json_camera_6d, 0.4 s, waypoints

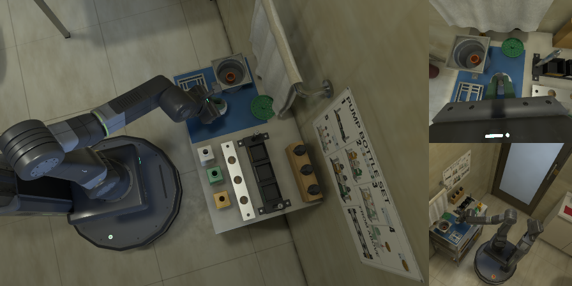R 15 -125 1150, 51 -11 86, 49 85 -18, 12. Camera 1984, 0 -20 -98
{"arm": {"position": [0.015, -0.125, 1.150], "rotation": [0.712, -0.508, -0.485, 0.486, 0.855, -0.180], "gripper": 0.012}}

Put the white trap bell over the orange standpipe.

{"arm": {"position": [0.042, -0.202, 1.118], "rotation": [0.722, -0.500, -0.478, 0.473, 0.861, -0.185], "gripper": 0.000}}
